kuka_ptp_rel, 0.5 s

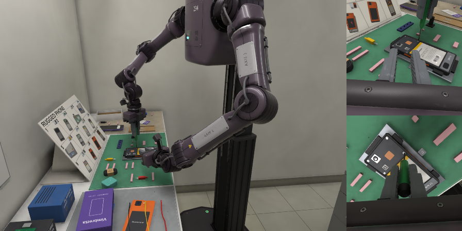R joints 45 43 -82 99 -68 -35 11, 360 -164 103, 0 0 -100, -81 -58 0, 14. L joints 7 36 -62 76 -12 34 -166, 354 6 90, 31 -93 -21, -95 -31 0, 20. Torso joints 935. Base. Camera 504 862 562, -30 -89 -34, -95 32 0

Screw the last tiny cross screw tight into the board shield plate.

R: PTP_REL {A1 0.85, A2 0.58, A3 0.84, A4 2.05, A5 -2.51, A6 0.30, A7 2.17}
R: GRIP(0.0)
L: PTP_REL {A1 -0.05, A2 0.03, A3 0.00, A4 0.05, A5 0.03, A6 0.00, A7 -0.03}
